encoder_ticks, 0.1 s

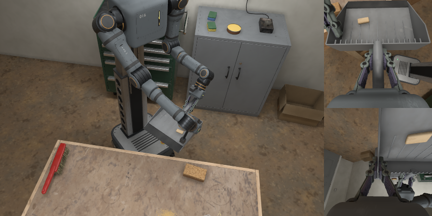R joints 41 -10 43 26 -90 81, 569 5 102, -15 54 -83, -97 -26 0, 2. L joints -6 -4 102 40 -84 104, 434 43 95, 18 -68 -71, -97 -25 0, 20. Torso joints 932. Camera 1141 -682 1299, -51 39 -76, 59 81 3
2512,1933,2541,2346,1028,2966,2,1974,2004,3209,2502,1091,3229,20,932

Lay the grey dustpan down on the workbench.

2512,1933,2542,2346,1028,2967,0,1972,2004,3211,2501,1090,3230,58,932
